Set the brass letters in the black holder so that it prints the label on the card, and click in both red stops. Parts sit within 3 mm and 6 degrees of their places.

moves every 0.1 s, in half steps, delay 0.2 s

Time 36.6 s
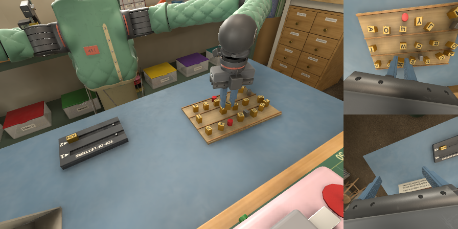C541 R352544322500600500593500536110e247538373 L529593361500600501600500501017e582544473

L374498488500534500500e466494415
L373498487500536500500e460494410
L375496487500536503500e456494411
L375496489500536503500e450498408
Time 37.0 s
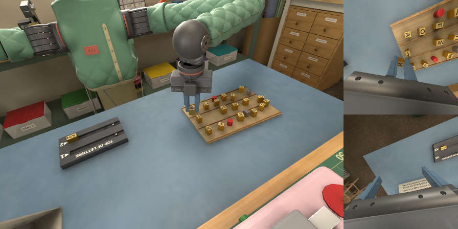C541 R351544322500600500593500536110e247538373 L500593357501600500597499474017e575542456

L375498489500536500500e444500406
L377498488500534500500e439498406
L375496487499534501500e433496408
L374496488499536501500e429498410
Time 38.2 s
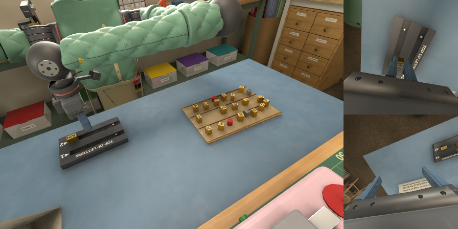C541 R351544322500600500593500536110e247538373 L421595347501600500550500413017e532538404

R503496503
hold
hold
hold
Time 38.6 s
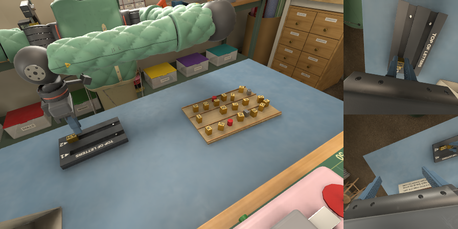C541 R352544322500600500593500536110e247538373 L417596347500600500547500412017e530539403

hold
L503498503
hold
hold
L500496503500502500500
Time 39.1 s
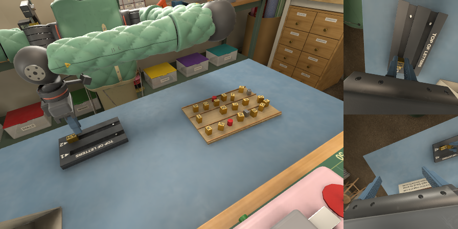C541 R351544322500600500593500536110e247538373 L417596347500600500547500412017e530539403

hold
hold
L503502503
L504508504
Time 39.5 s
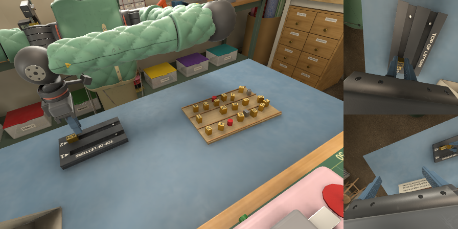C541 R351544322500600500593500536110e247538373 L417596347500600500546500411017e530539403

L503514506
L501516504
L500516503
L500516503
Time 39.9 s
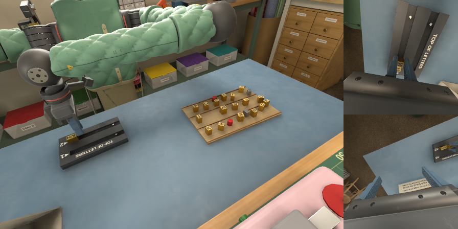C541 R351544322500600500593500536110e247538373 L418599347500600500546500411017e531541403

L500512503
L500506500
L499502501
L499500501
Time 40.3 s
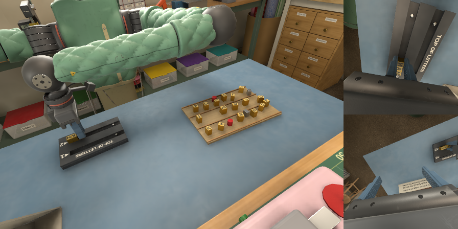C541 R351544322500600500593500536110e247538373 L418603347500600500546500411017e531543402

hold
hold
hold
L501498504500500500515
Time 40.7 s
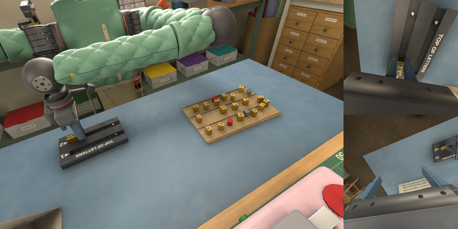C541 R351544322500600500593500536110e247538373 L417603347500600500546500411017e531544402

L501498504500500500506
L501496501
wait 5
L500492503
L500484503
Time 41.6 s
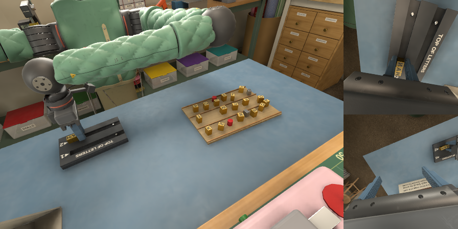C541 R351544322500600500593500536110e247538373 L417603347500600500546500411023e531544402

L503476503
L506466503e499486501
L520466506e509486508
L544470510500498500500e527492521
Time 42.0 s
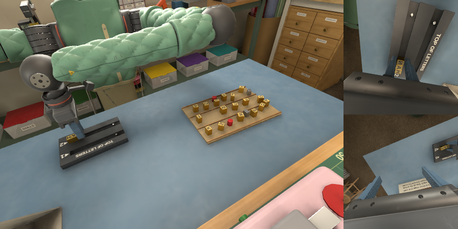C541 R351544322500600500593500536110e247538373 L418600347500600500546500411023e531541403

L574480514500494500500e548502537
L600490515500492500500e567510552
L613496516500492500500e572516560
L615498518500492500500e574514567
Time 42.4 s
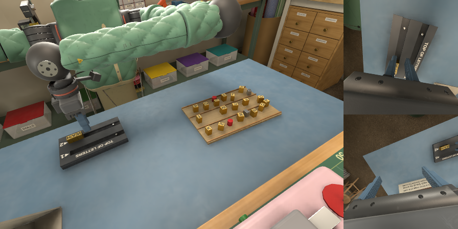C541 R351544322500600500593500536110e247537373 L430595349500600500549500413023e542539413

L617498518500492500500e573516572
L619496519500492500500e567514575
L617498518500492500500e561514575
L616498519501492499500e556516572
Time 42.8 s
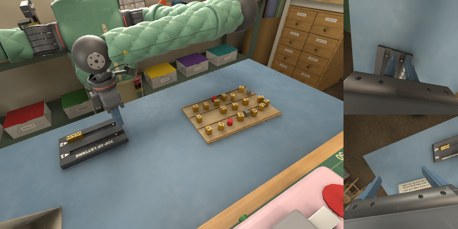C541 R351544322500600500593500536110e247538373 L456595353500600500554500416023e559541430

L619498519501492499500e553516575
L617498518500492500500e547514575
L617498518500492500500
L617496518500492500500
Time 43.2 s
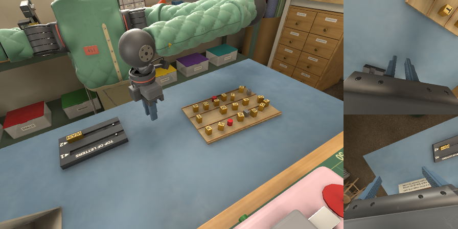C541 R352544322500600500593500536110e247538373 L482595357500600500559500420023e572544449

L616498519500490500500e533514569
L619498519501490499500e530508569
L617496518500492497500
L616498516499492499500
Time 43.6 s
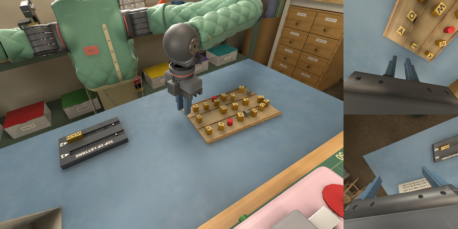C541 R352544322500600500593500536110e247538373 L508595361499600500565501424023e580546467

L620498518500492500500
L619498519500492500500e516508555
L615498518499492499500
L615500518499492499500
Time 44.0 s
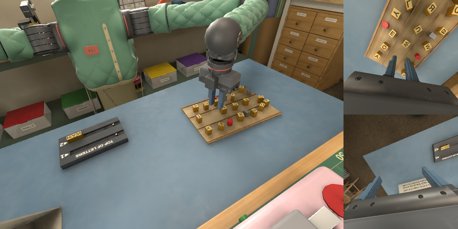C541 R352544322500600500593500536110e247538373 L534595364499600500569501428023e585549482

L609506518501492499500
L598506515501492499500e504508521
L575508512499494499500e503506514
L550508510499496499500e501504507
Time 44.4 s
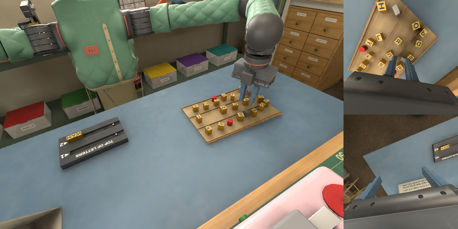C541 R352544322500600500593500536110e247538373 L559596368500600500574501432023e587551492

L525506506
L510500501
L501498501
hold
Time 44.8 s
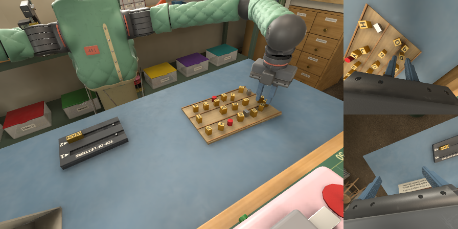C541 R352544323500600500593500536110e247538373 L569598370500600500575500434023e587552495

hold
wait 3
L497498500
hold
hold
